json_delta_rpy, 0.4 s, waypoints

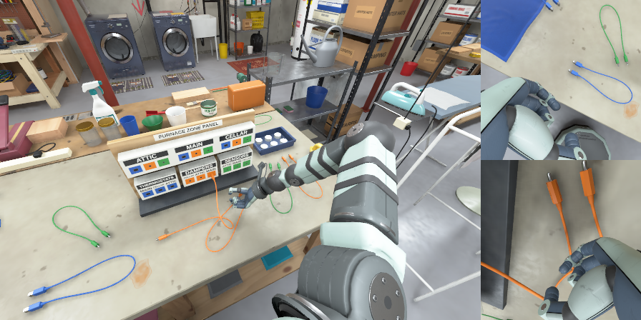R 474 -333 74, 75 66 -8, -13 2 -99, 12, tips 14 22 91, 14 57 92, 5 37 63, -8 33 56. L 460 330 346, -21 -78 -59, -58 -39 72, 22, tips 13 -15 91, 14 -63 91, 5 -37 63, -8 -34 56. Base. Head -43 43. Camera 113 -57 685, 53 -50 -68, -68 -73 0

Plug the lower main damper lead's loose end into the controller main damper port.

{"right": {"position": {"x": -4.1, "y": 35.8, "z": -2.7}, "rotation": {"roll": -11.3, "pitch": -7.2, "yaw": 8.8}, "grip": 0.25, "thumb": {"thumb_x": -1.0, "thumb_y": -5.7, "thumb_z": 0.0}, "index": {"index_x": -1.0, "index_y": 4.6, "index_z": 0.0}, "middle": {"middle_x": 0.0, "middle_y": 0.1, "middle_z": 0.2}, "ring": {"ring_x": 0.0, "ring_y": 0.0, "ring_z": -0.1}}, "left": {"position": {"x": 0.9, "y": 0.2, "z": -0.4}, "rotation": {"roll": -0.1, "pitch": 0.0, "yaw": 0.0}, "thumb": {"thumb_x": -0.1, "thumb_y": 0.3, "thumb_z": 0.3}, "index": {"index_x": -0.7, "index_y": 0.0, "index_z": 0.1}, "middle": {"middle_x": 0.0, "middle_y": 0.0, "middle_z": 0.1}, "ring": {"ring_x": -0.1, "ring_y": 0.4, "ring_z": -0.4}}, "base": {"forward": 0.0, "left": 0.3, "turn_left": 0.0}}
